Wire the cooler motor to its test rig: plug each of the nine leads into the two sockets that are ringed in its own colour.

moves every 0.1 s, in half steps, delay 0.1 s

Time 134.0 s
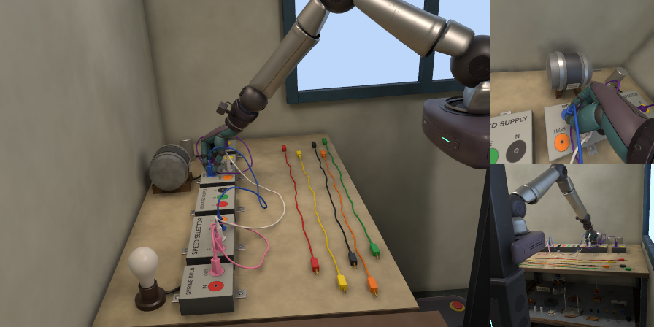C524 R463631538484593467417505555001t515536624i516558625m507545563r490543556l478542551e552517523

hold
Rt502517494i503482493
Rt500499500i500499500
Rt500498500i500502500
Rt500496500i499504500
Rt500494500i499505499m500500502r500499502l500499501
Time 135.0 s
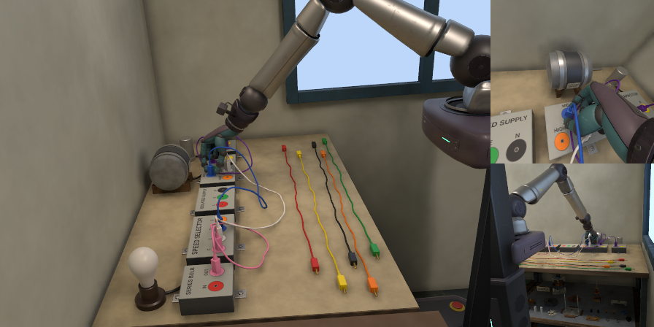C524 R463631538484593467417505555011t514529624i515566625m507544568r490540560l478541555e552517523

R505484507r500500502
R511466515m500500502r500500502
R517442526m500500502r500500502l501500502
R527418536506496500500r500500502
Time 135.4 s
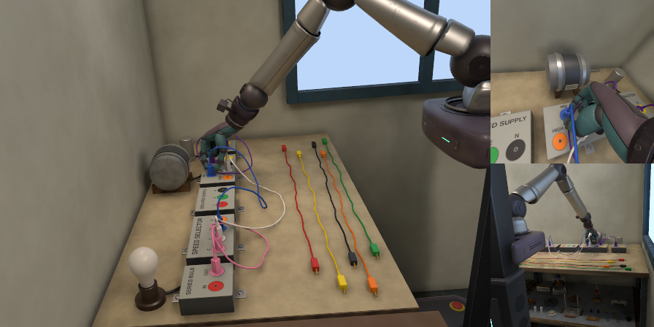C524 R464628540484593467417505555011t514528624i515565625m506544572r490540563l478539558e552516522

R537400546510492498500m500500502r500500502
R548394555518488494500r500500502e538434462
R558398561524484494500e543436466
R569408567528480492500
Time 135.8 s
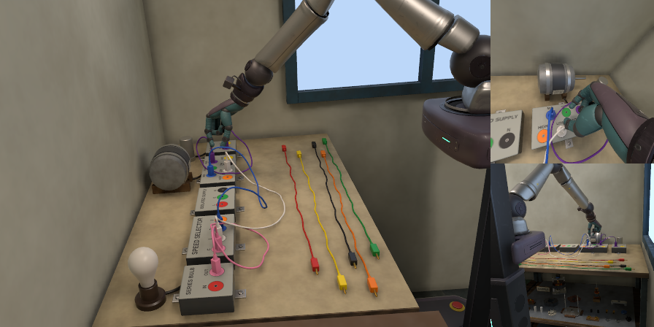C524 R469613548487595473414503552011t514528624i515565625m506544574r490540565l479539560e558506518

R578420575531478492500
R586438580531476492500
R593454586531478492500
R596474588531478492500
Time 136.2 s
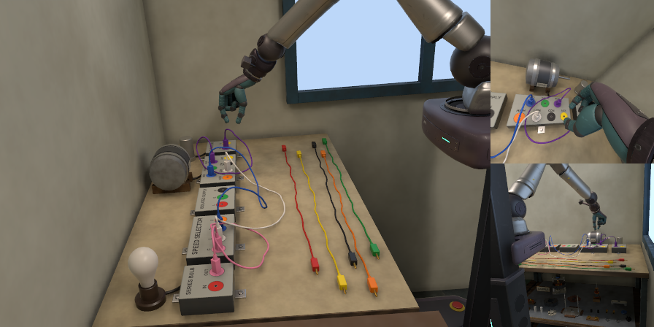C524 R482601560493599488409498541011t514528624i515565625m506544574r490540566l479539560e566496516

R597492590532478491500
R597512587532476491500
R595530585531476492500
R591548581532476493500
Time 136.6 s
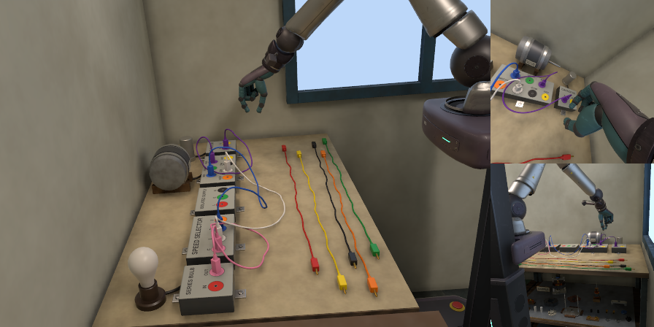C524 R497600576498600505404496528011t514528624i515565625m506544574r490540566l479539560e575491524

R586564575532478493500
R578578565531478492500
R568584556528480492500
R559588548528480492500
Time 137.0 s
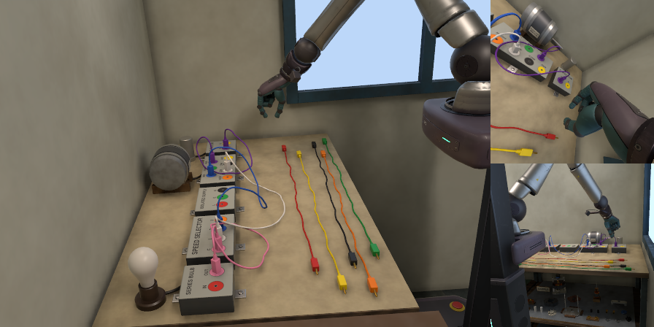C524 R510611589500597522401497515011t514528624i515565625m506544574r490540566l479539560e587494543

R547590541529478494500
R536586531530478497500
R524572521527480497500
R514556512523484498500
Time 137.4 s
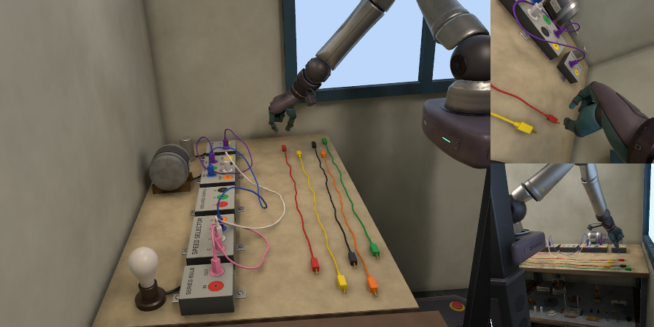C524 R518626596500593538400499503011t514528624i515565625m506544574r490540566l479539560e603509567

R507536504515490497500
R506522500
R504510498504498498500
hold
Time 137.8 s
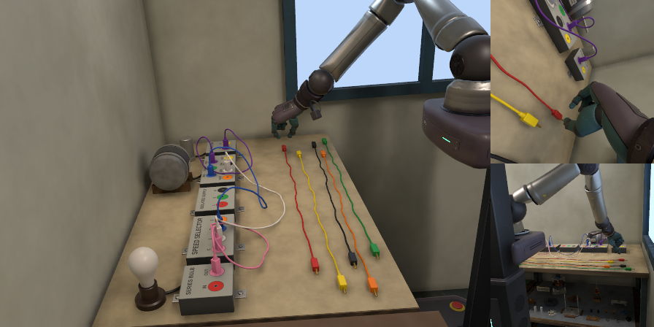C524 R519632598499589545400500497011t514528624i515565625m506544574r490540566l479539560e607519574

hold
hold
R502504501504500501500
R500510506510500501500
R501524508520500501500
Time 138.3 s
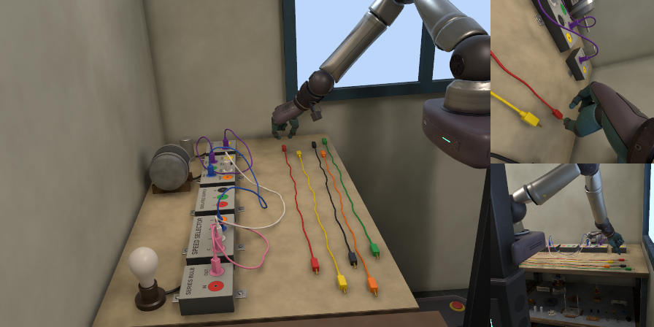C524 R519632598499589546400501497011t514528624i515565625m506544574r490540566l479539560e607520575

R499534510528500501500
R500542506536498502500e507582532
R499544502538498502500e501586530
R498540499537498503500
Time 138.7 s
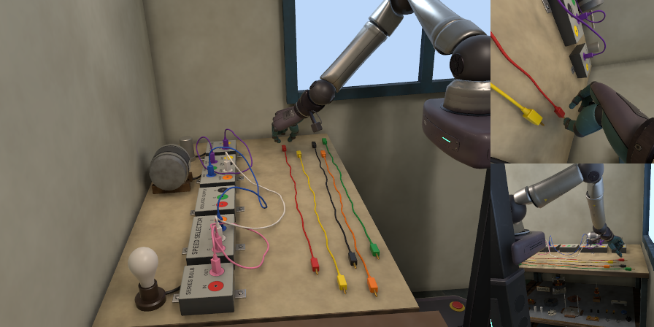C524 R519637600499582557400500497011t514528624i515565625m506544574r490540566l479539560e608529578

R500532497531500503500
R500522497521500503500
R501512498513500501500
R501504498
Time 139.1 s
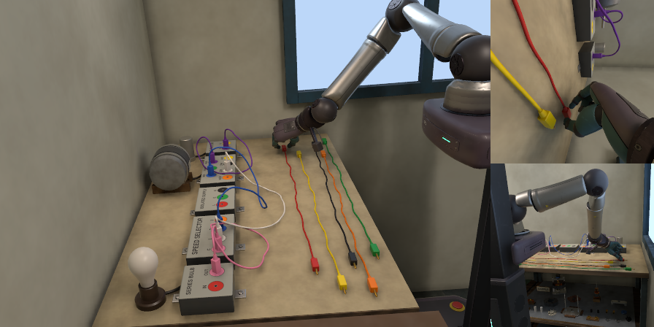C524 R519643600497570571400499496011t514528624i515565625m506544574r490540566l479539560e607540582

hold
hold
hold
Rt501504500i500496500
hold
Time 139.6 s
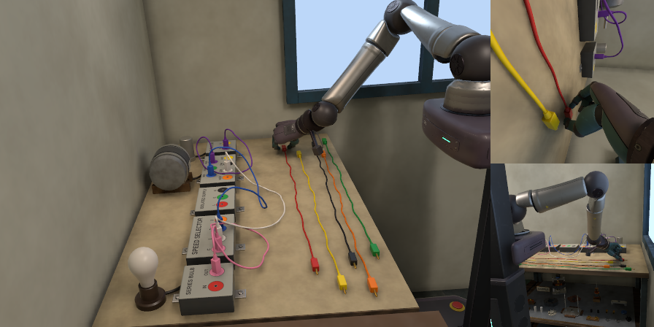C524 R519643601497568573400500496011t514528624i515565625m506544574r490540566l479539560e606541582

Ri500496500
Rt500503500i500496500
Ri500496500
Rt500503500i501496500
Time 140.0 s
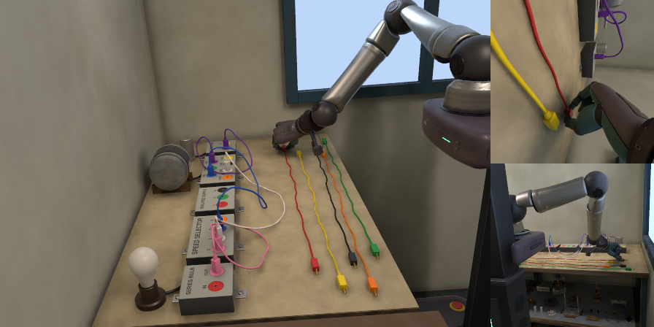C524 R519643600497568573400500496005t515532624i516561625m506544574r490540566l479539560e606541582

Ri501495498
Rt502514495i503485494m500500498r500500498l500500498
Rt503525490i504476489m500500497r500500497
Rt503528488i504475488l501500497
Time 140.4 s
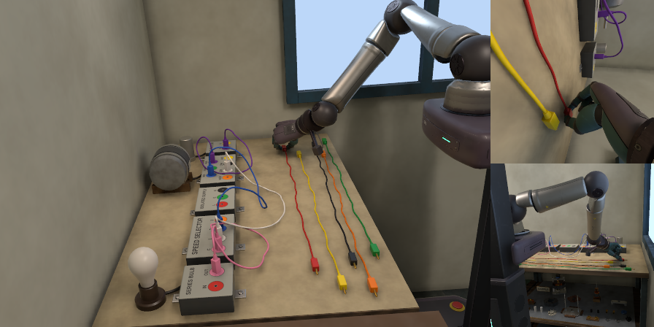C524 R519643600497568573400500496003t515533624i516558625m506544574r490540566l479539559e606541582

R503494497i504474487m500500497r500500497
R501486496m500500497r500500497l501501497
R499468486496502502500t505526488m500500497
R494446471488506505500m500500497r500500497l500500498e508456491
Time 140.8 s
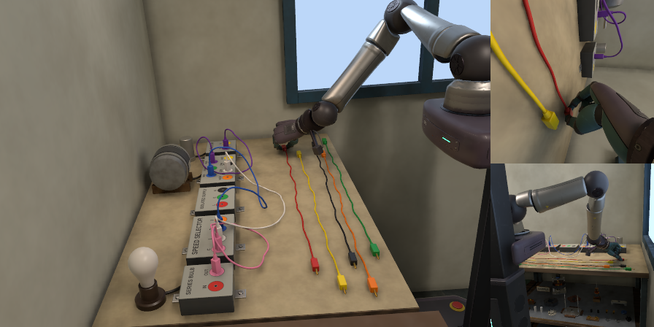C524 R519643600497568573400500496001t514535623i517558625m506544570r490540562l479540556e606541582

R486430448478510510500m500500497l500500498
R479424426468514512500t505526489m500500497r500501497l500500498
R474428408460516516500e503444481
R470432397457516516500m500500497l500501498e502452483
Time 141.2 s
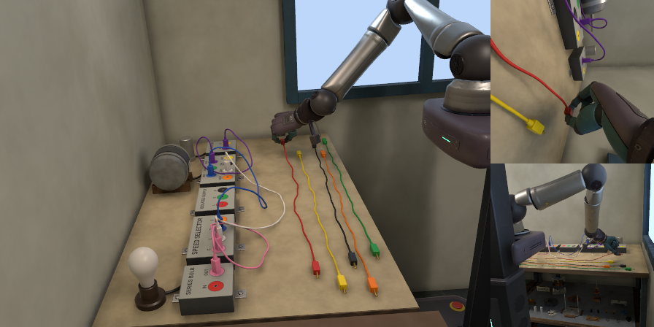C524 R517634594497575566400495501001t515535623i517558625m506544566r490540559l479540554e607533580

R470440392456518517500e501468487
R467446389456518517500m500501498r499501499e495478490
R465454388456518517500e490490494
R462458388456518517500e487498497
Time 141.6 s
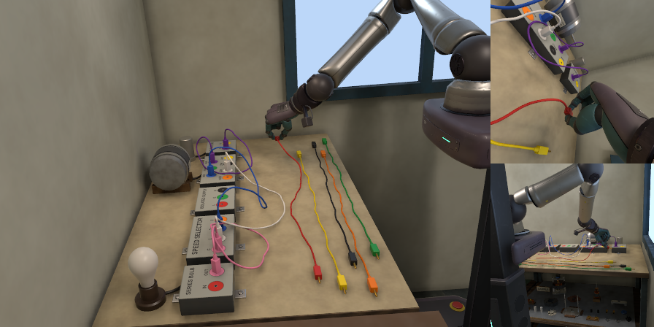C524 R512624576495589546402488513001t515535623i517558625m506544563r490541557l478541552e607526577

R462462388456518517500r500501499l500501499e486506501
R461466387456518517500e479518503
R461470387455518519500e475528505
R458474387455518519500e472536508
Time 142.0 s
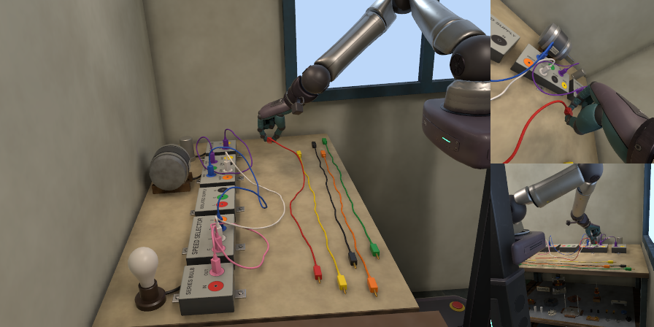C524 R505618557490597523405484526001t515535623i517558625m506545563r490542556l478542551e605527577

R458478387455518519500t506526489i504474488r500501500e465548507
R455482387456518517500e459554507
R454486388456518517500e452564503
R451490389456518517500e446572501
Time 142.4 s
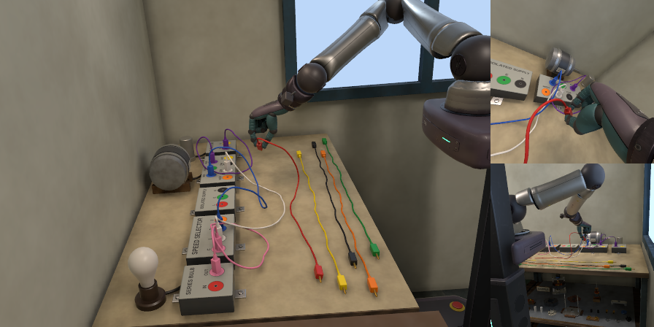C524 R498615538482598499410483540001t516535623i517558625m506545563r490543556l478542551e599534578

R450494387456518517500e442580497
R448500389456518517500e437588490
R446508392455518519500e437598485
R445518399456518520500e438604480
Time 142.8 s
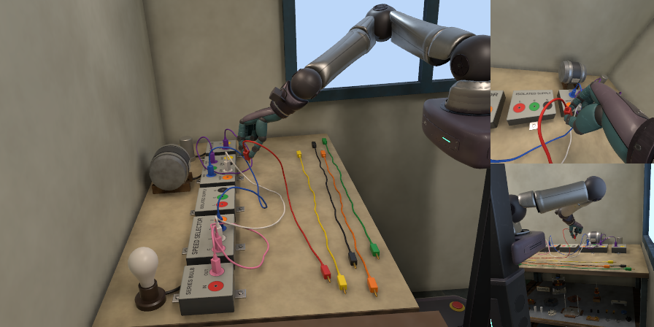C524 R491613521473594480415487552001t516535623i516558625m506545563r490543556l478542551e590546577

R447530412457518519500e447614475
R452540427459516517500
R464544447463514515500
R477540469468512512500
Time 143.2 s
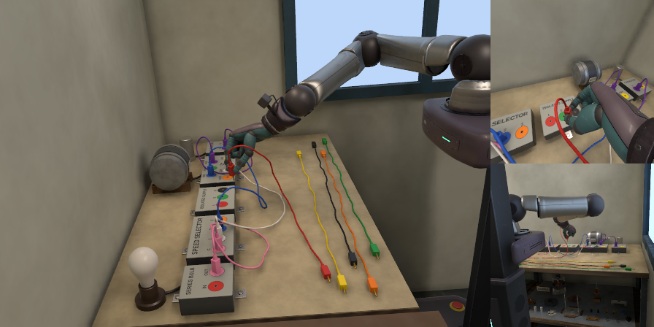C524 R480617503460582459423494564001t516535623i516558625m506545563r490543556l478542551e581563574

R489532485478510510500
R495520493
R500510497t502527488i505472486
hold
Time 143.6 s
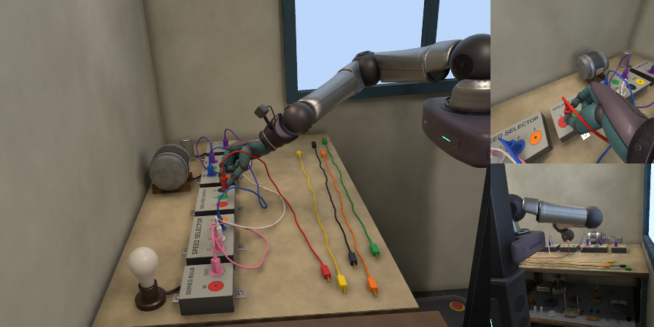C524 R477623498453573450427499568001t516535623i516558625m506545563r490543556l478542551e581575572

hold
hold
hold
R498500490
R493502481502500501500
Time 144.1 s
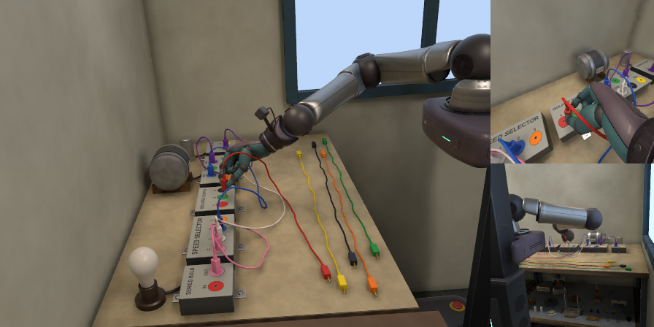C524 R477623498452572450427499569001t515535623i516558625m506545563r490543556l478542551e581576572

R488506474
R487508475503500503500
R490510484e485518487
R496512489
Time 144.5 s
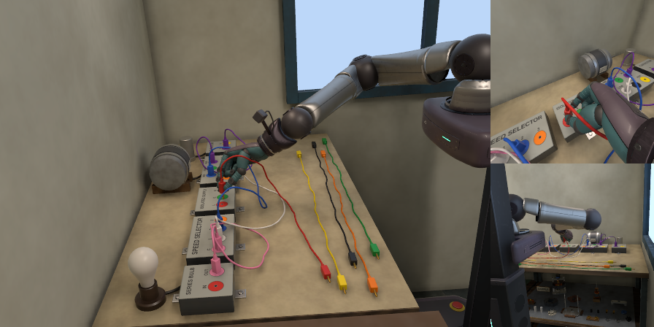C524 R475624495452573451427498569001t515535623i516558625m506545563r490543556l478542551e578577569

R500512494
R501510498
R503510500
R503510500
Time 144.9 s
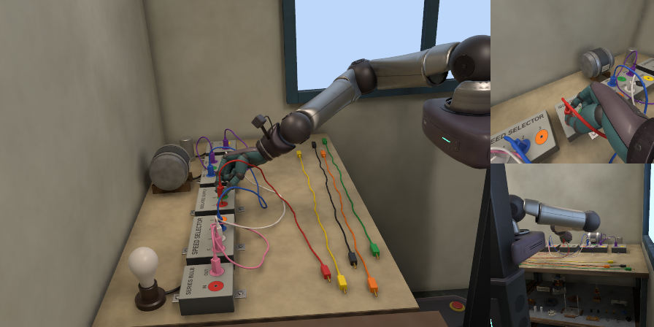C524 R474626494451573451427497569001t515535623i516558625m506545563r490543556l478542551e577580568

hold
hold
hold
hold
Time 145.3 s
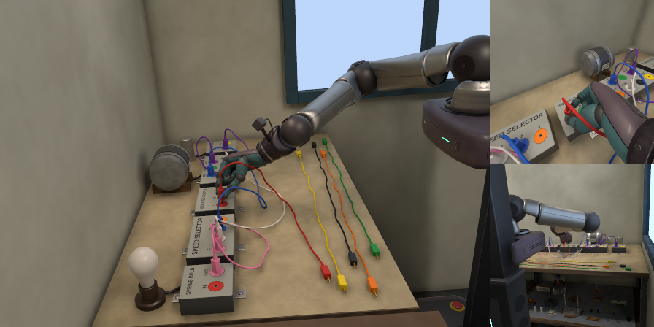C524 R474628494451572451427497569001t515535623i516558625m506545563r490543556l478542551e577580568

hold
R502500501
hold
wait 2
R498506499509500492500t504530487i506470485
